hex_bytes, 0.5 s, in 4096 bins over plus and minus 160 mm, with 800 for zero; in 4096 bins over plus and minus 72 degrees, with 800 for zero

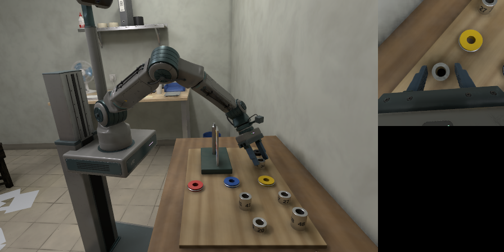R 265 419 761, 37 82 -43, -76 0 -66, 55. Camera 1328, -2 33 94, 100 5 0

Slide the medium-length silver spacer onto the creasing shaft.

7B87FE86C800800800800
